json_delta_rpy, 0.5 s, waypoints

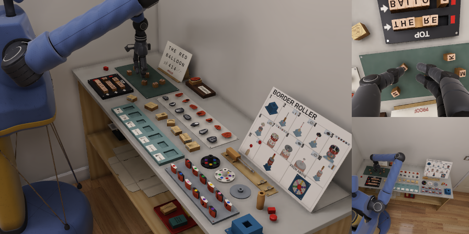R 636 116 67, -2 2 -100, -2 100 2, 28, tips 0 -26 177, 15 24 178, -15 25 178. Base. Camera 147 -1937 1065, 27 81 -52, 95 -32 0

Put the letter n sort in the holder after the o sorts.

{"arm": {"position": {"x": 102.2, "y": -38.1, "z": -11.2}, "rotation": {"roll": -1.1, "pitch": -0.9, "yaw": 9.7}, "grip": 0.19, "thumb": {"thumb_x": 0.0, "thumb_y": 0.3, "thumb_z": 0.0}, "index": {"index_x": 0.0, "index_y": 0.1, "index_z": -0.1}, "middle": {"middle_x": 0.0, "middle_y": 0.1, "middle_z": -0.1}}}
